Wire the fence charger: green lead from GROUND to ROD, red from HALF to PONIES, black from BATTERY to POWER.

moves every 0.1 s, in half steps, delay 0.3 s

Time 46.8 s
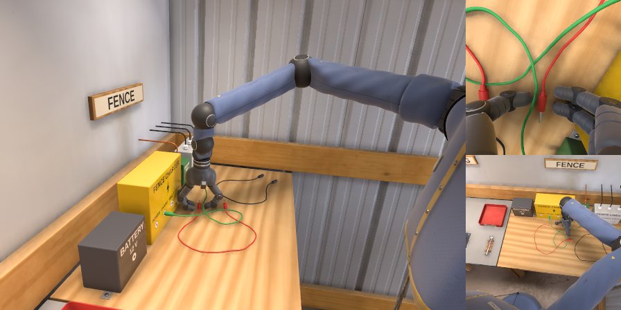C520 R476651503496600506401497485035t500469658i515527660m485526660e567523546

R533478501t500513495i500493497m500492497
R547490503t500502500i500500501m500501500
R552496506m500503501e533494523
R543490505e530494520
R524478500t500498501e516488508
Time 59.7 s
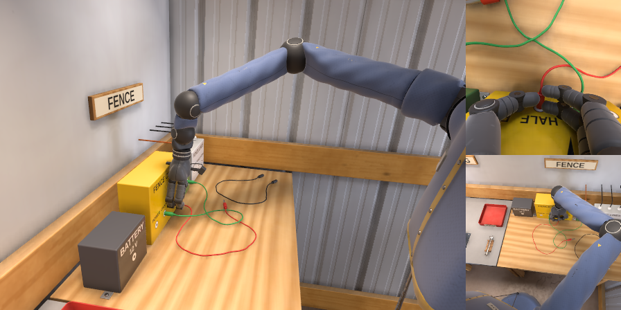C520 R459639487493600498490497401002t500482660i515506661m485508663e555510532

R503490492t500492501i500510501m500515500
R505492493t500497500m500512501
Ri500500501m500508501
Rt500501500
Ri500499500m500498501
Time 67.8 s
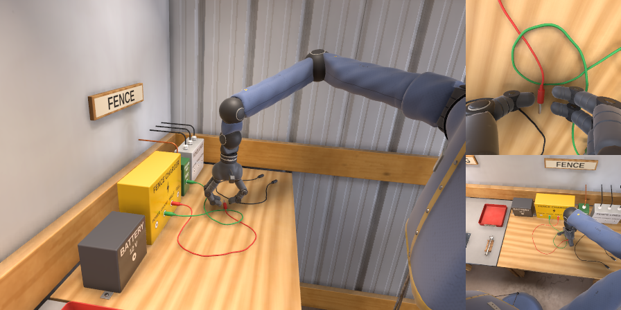C520 R500647506497600507401498484026t500475659i515524660m485524660e585519557

R501510498
R501508498
hold
Rt500504500i500498502m500496500
Ri500502502m500495500
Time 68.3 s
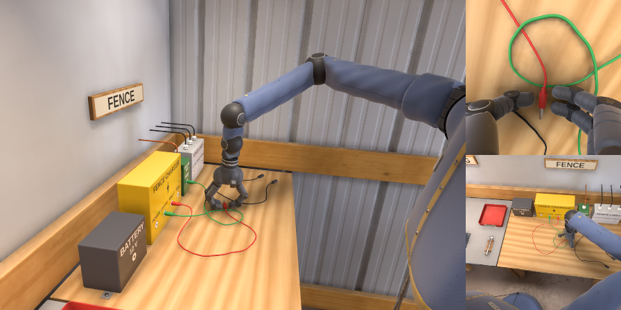C520 R500651507495600506401496483026t500475659i515523659m485524660e586522558

Rt500504500m500495500
Rt500504500m500495500
Rm500495500
Rt500503500m500495500
Rt500503500i500502502m500495500
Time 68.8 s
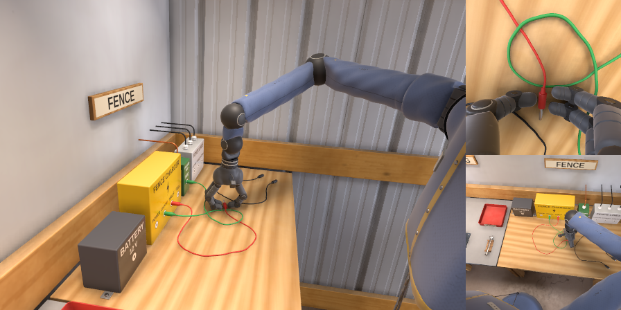C520 R500651507495600506401496483019t500479659i515523658m485519660e586522558

Rt500503500m500495500
Rt500502498i500498501m500497498
Rt500512493i500490498m500489494
Rt500520487i500483494m500483489
Rt500521485i500482492m500481488
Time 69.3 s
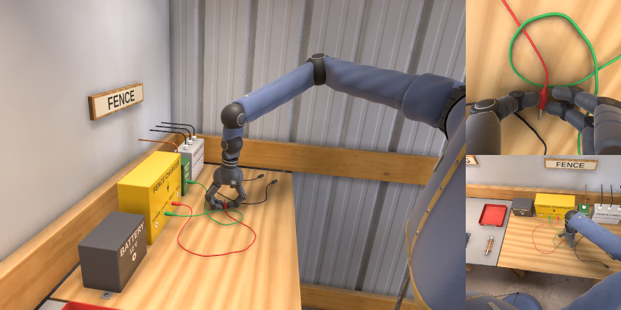C520 R500651507495600506402496483012t500483659i515523658m485513661e586522558

Rt500521485i500485494m500480489
hold
Rt500521485i500486494m500479489
Ri500485494
hold
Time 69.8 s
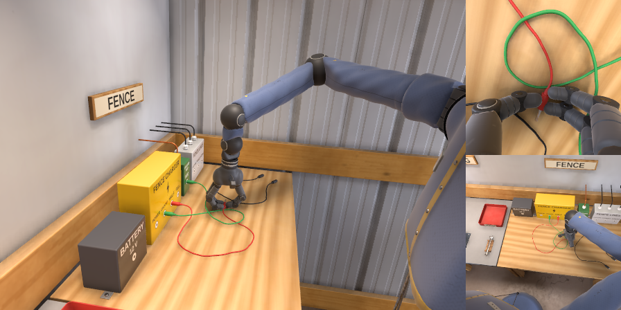C520 R500651507495600506401496483005t500487657i515516656m485512659e586522558

R504498498
R504486498e499488497
R503468499501498498500t500522484i500485493m500478488e503480499
R501440498500492500500e512472503
R501422503500482500500e520462506
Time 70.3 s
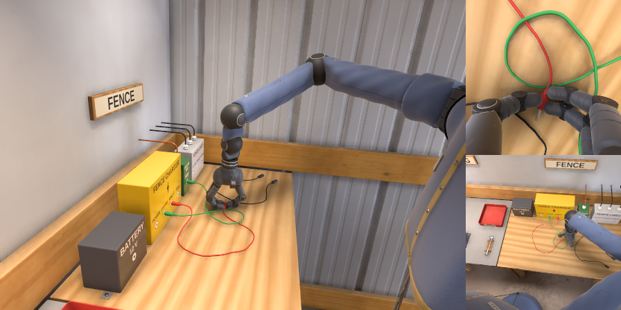C520 R500651507495600506401497483004t500486658i515515657m485511660e586521558

R499416519500470500500t500523483i500485492m500477487e527456506
R493418539501462498500e533454508
R490440564501454498500e538468511
R489464580501450498500e539482514
R489484587500448500500e534494514
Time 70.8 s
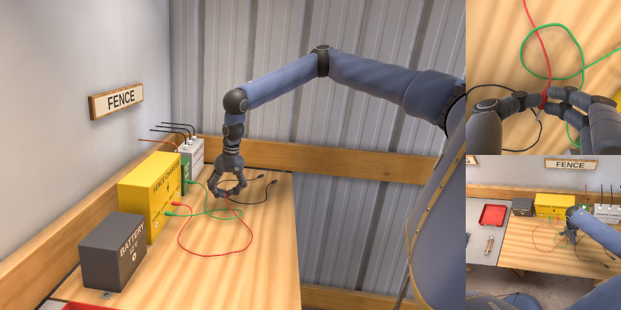C520 R500634510494600506405497468004t500486658i515515658m485511660e592510560

R486492588500446500500e528498512
R487496590501444498500e522500510
R486496588503444499500e517496507
R487496586502444501500
R489496587502444501500
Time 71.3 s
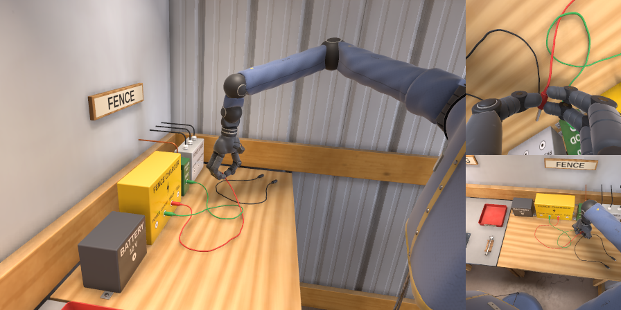C520 R497628532493600502430497429004t500486658i515514658m485511660e600506563

R490496590503446499500
R487498590503448499500e487496494
R481502591503452499500e483514496
R479508592502456501500e479530498
R476528578502464501500e466538494
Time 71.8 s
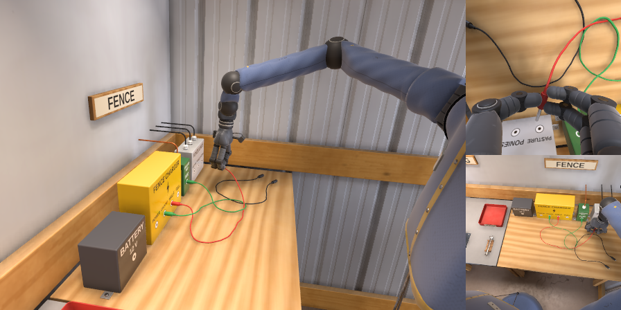C520 R493628555494600499473497404004t500486658i515514658m485511660e602505563

R471544560503474499500
R473550532503486499500
R478542511
R487524498
R495506497
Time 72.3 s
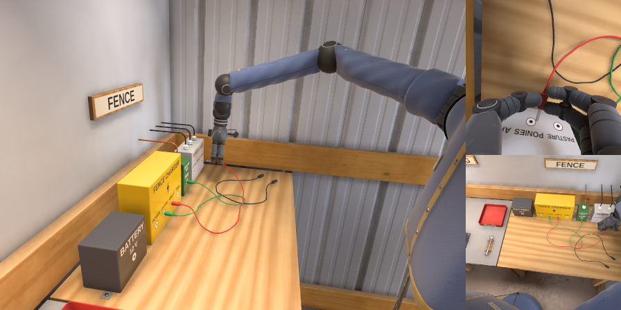C520 R486636576495600497505497400004t500486658i515514658m485511660e593512561

hold
hold
hold
hold
R499496497
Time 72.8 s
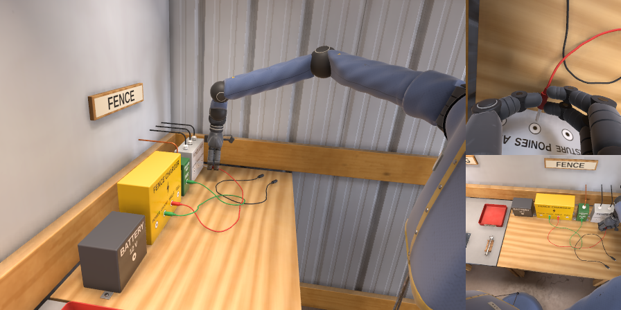C520 R484640577494600497505498400004t500486658i515514658m485511660e591514560

hold
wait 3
R492496497
R484496499499500497500
R481494499
R482494498
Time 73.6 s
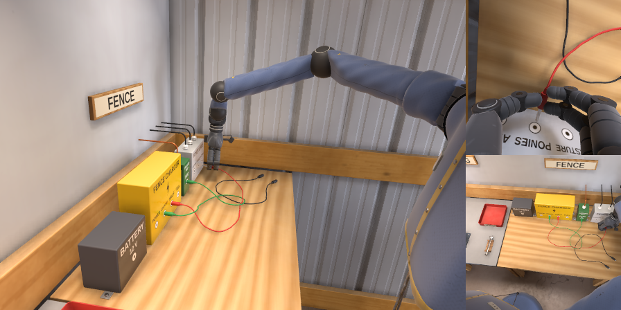C520 R484640577494600498505498400004t500486658i515514658m485511660e590515560

R484496501
R486496500
R491496499
hold
R499494497500500500500
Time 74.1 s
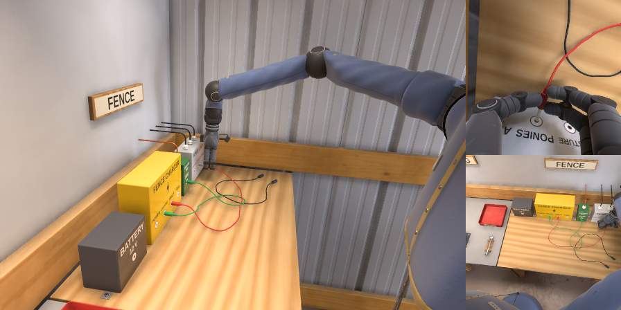C520 R479640577496600497505497400004t500486658i515514658m485511660e584515557

hold
Rt500524482i500484492
R499496497
R496496499
R493496500
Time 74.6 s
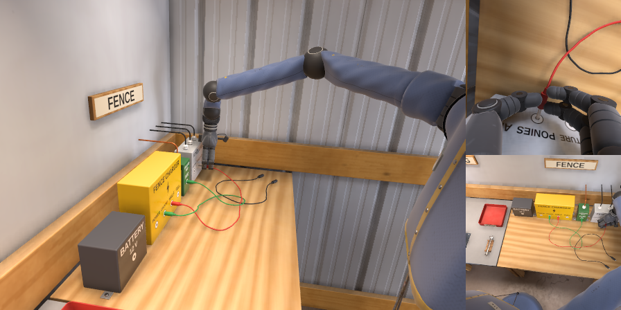C520 R478640577496600497505497400004t500486659i515514658m485511661e583516556

R491496499
R491496499
R491496499
R488496499
R486496500
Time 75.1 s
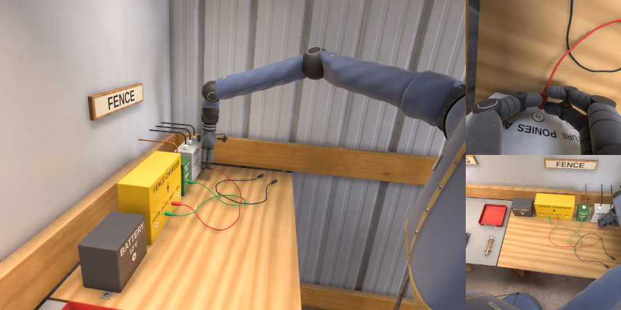C520 R476640578496600497505497400004t500486659i515514658m485511661e582516555

R483494500
R486494500t500524482i500484491m500476486
R502498497
hold
R504498498
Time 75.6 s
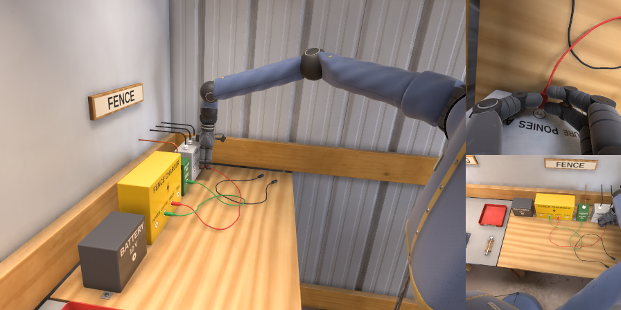C520 R475640578496600497505497400003t500487659i515514658m485511661e579517554

hold
hold
hold
R504494498
R506492499
R506492499
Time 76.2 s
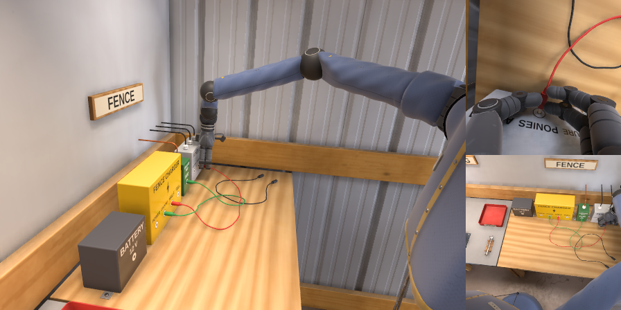C520 R475640578496600497505497400004t500486659i515514658m485511661e580517554

hold
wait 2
R501492498
R496492499
R493492500
R493492500
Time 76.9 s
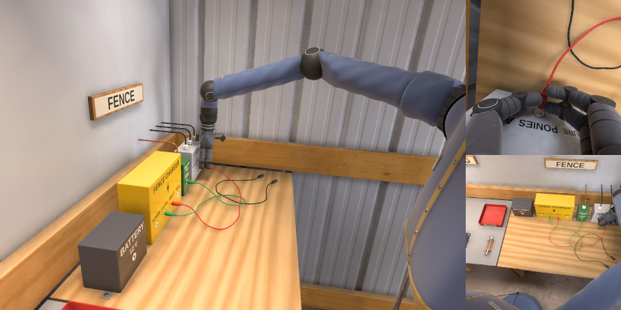C520 R475640578496600497506497400003t500486659i515514658m485511661e580516554

R490492500502500501500
R490492500
R490490500
Rt500525480i500483490m500475484
hold
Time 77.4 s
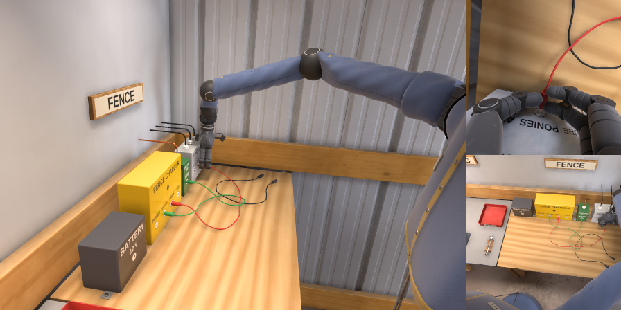C520 R474640578497600497506497400003t500487660i515514659m485511662e579517553

hold
R493492500t500522483i500485492m500478486
R494492498t500510491i500494496m500490492
R495492497t500496497i500504500m500505497
R498492496t500490499i500507501m500510498
R501492496t500490500i500508502m500510499
R503494495i500506502m500507501
R506496495t500498501i500502501m500502501
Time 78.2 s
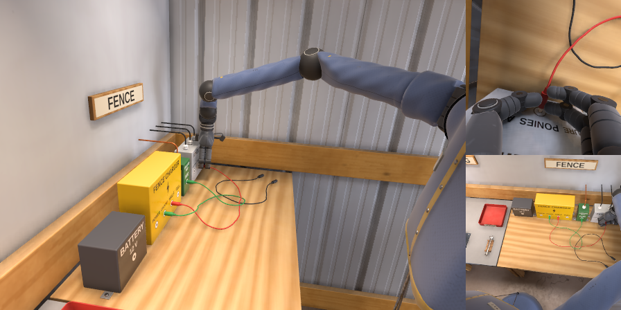C520 R474640578496600497506498400008t500485658i515517658m485514659e579516554

R505496496
Rt500501500i500499500
hold
hold
hold
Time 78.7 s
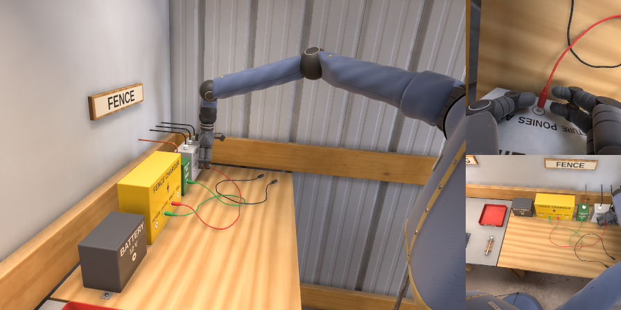C520 R474639578496600497506498400023t500476659i515522660m485522660e580516554

R505498496500506500500
R508500496499514502500
R511502495501516503500
R511502495501516503500
R509502494501516503500
R509500494499516504500
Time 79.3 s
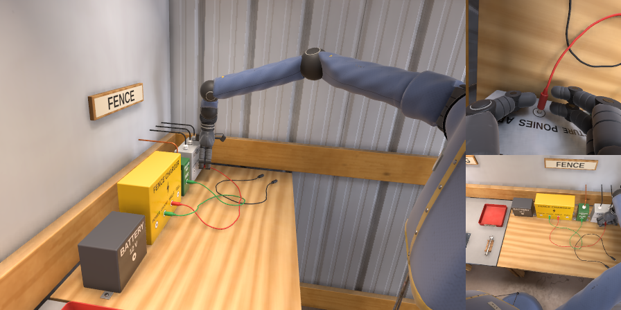C520 R475640578495600497499497400022t500477659i515522660m485522660e583517556

hold
R503498495500504500500
hold
R501498498500500500500t500505500i500495500m500495500
hold
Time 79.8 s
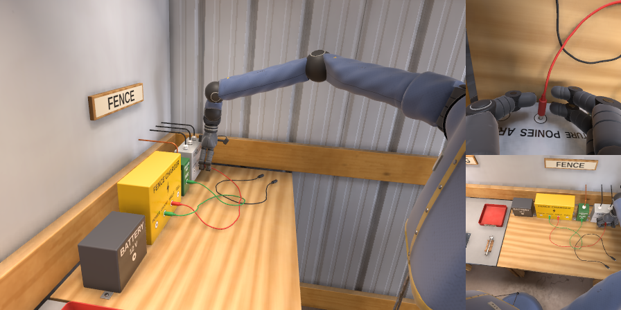C520 R477641577493600498488497401022t500477659i515522660m485522660e586518558

Ri500495500m500495500
Rt500503500i500495500m500495500
Rt500503500i500495500m500495500
Rt500503500i500495500m500499500
Rt500498500i500495500
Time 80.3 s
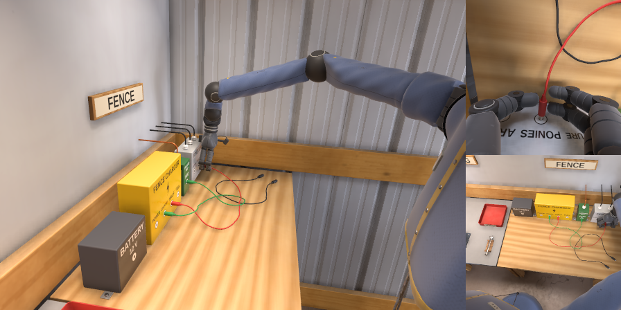C520 R477641577493600498488497401012t500482659i515517660m485517660e586519558

Ri500494499m500501499
Ri500494499
Ri500494499
Ri500494499
Ri500497499
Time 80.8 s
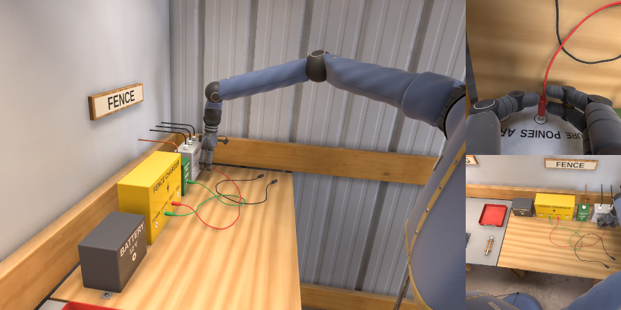C520 R477641577493600498488497401009t500481659i515510661m485516660e586519558

Rt500511495i500492495m500493497
Rt500520488i500485490m500486492
R499496497t500525483i500480486m500481489
Ri500480487
Rt500522486m500481490
hold
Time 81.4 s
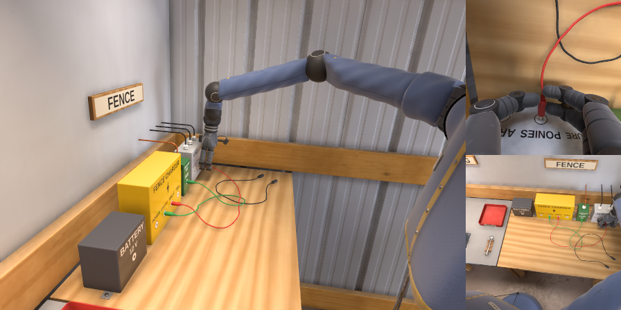C520 R477641577493600498488497401003t500485657i515506660m485514659e586519558

hold
Rt500522485i500481487m500480489
hold
R498494496
R492494497
R488494497
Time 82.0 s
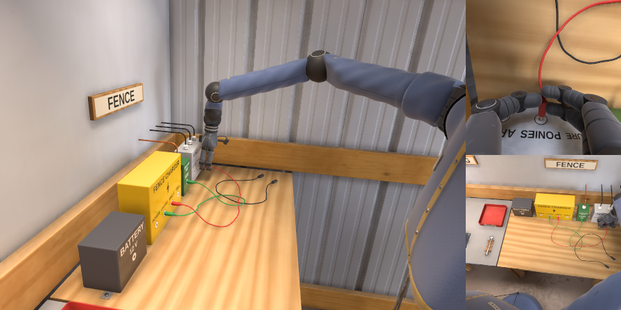C520 R477641577493600498488497401001t500486657i515506659m485514659e587519558

R482492498
R479492498
R477492499
R474492499
R477492499
R479492498
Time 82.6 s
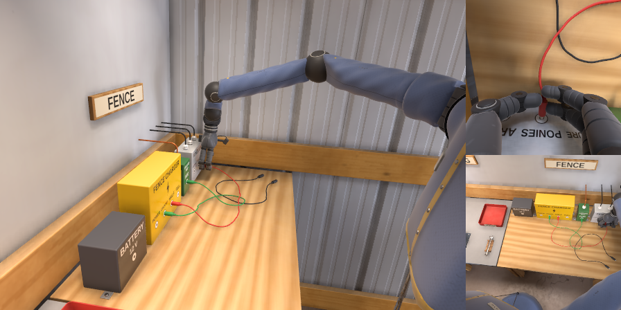C520 R476641577493600498487497401001t500486657i515506659m485514660e585519557

R475492498
R475492498
R475492498
hold
hold
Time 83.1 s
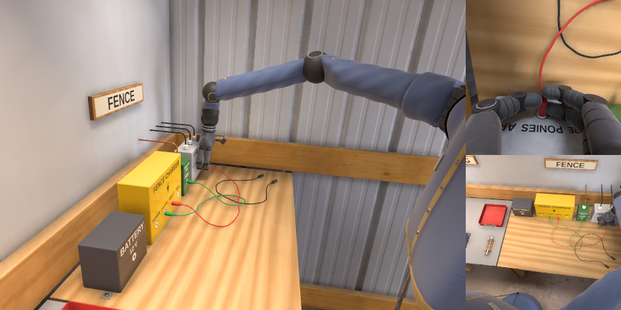C520 R474641578493600498488497401001t500486657i515506660m485514660e583520556

R479490498t500519488i500483489m500482490
R483490496t500508495i500496495m500492495
R486490495t500494501i500512499m500505499
R490492493t500489503i500517500m500509500
R498492492t500489503i500516500m500510501
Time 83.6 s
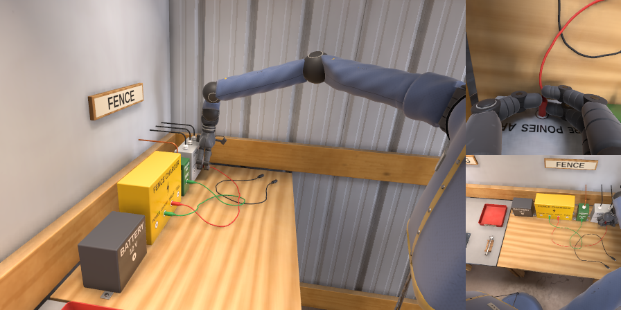C520 R474641578492600498488497401002t500486657i515507660m485515660e583520556

R510494492t500491502i500509501m500509502
R511490495t500497499i500502500m500507502
Rt500501499i500499500m500502501
Rm500499500
Rm500498500
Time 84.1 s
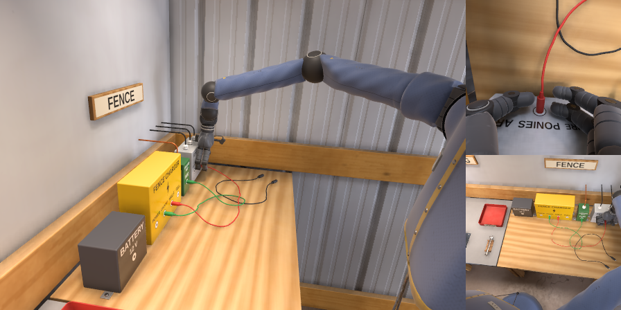C520 R474641577493600498488497401029t500473659i515525660m485525660e584519557

hold
hold
hold
hold
hold
R508478496e495492497
